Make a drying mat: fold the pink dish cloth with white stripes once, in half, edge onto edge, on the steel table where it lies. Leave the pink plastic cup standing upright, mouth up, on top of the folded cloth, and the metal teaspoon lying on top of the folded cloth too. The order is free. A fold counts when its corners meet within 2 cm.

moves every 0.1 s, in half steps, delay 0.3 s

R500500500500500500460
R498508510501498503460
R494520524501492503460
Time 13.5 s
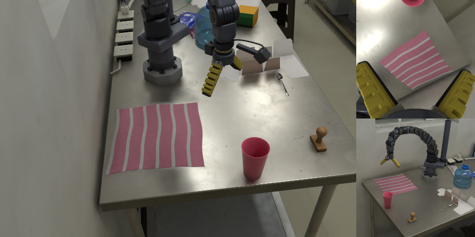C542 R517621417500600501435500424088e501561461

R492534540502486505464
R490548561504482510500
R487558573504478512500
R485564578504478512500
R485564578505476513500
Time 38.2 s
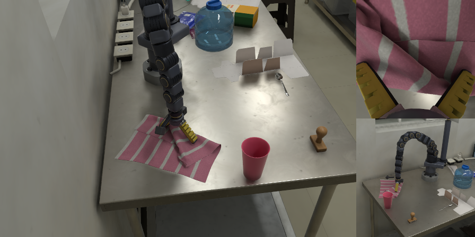C542 R485696451500600500420500559088e479597456

R508504532501498498500
R506504522
hold
hold
hold
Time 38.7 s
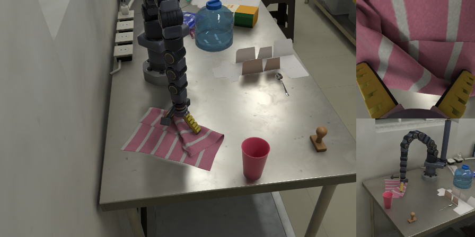C542 R488696461500600500418500557088e488597461

R497484497
R490464494
R482444492500510500500
R474432494499524502500
R464448504501542503500
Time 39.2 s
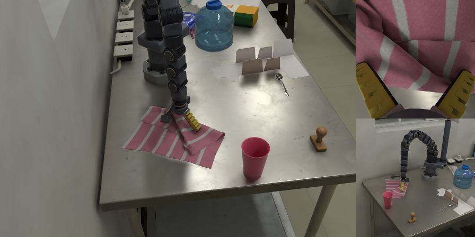C542 R487692461500600500418500558088e485593461

R456470512501556503500
R453484519503564503500
R453486519502564505500
R455486520500564504500
R453484519500564504500
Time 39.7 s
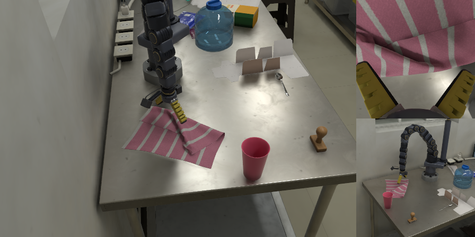C542 R477680462498600501449498586088e475582466

R454484518503564503500
R454484518503564503500
R453484519500564504500
R453490519500562504500
R452510521498556504500
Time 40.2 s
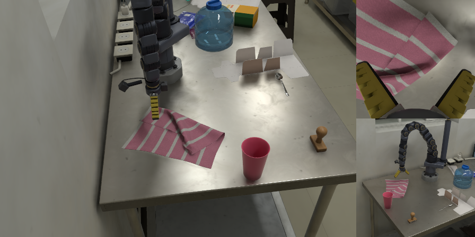C542 R465676468496600505507496600088e466577469

R453530519497544503500
R467536512497526503500
R482532506497510503500
R492520503
R497508501497500501500
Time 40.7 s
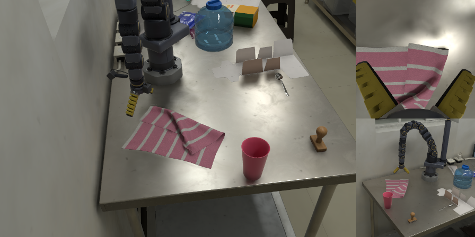C542 R453680472495600505551498586088e458581470

hold
hold
R503508497497498501460
R507518494495498502460
R508524492493500501460
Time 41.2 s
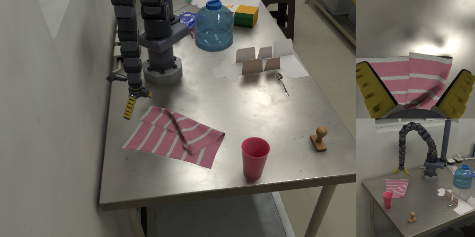C542 R452683473494600503552500586088e457584469

R508524492495500502466
R503520497497500501500
R501516498
R500510500
hold
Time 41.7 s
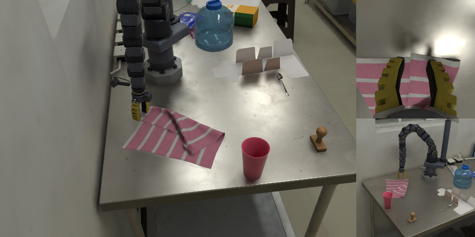C542 R453688471492600499551505586030e461590466

hold
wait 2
R500502500
hold
R500502500
R500502500
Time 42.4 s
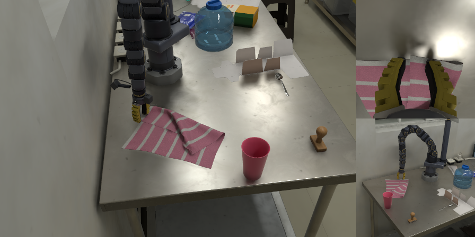C542 R453690471493600499551505586030e461591465

R500502500
R500502500
R500504500
hold
R500502500
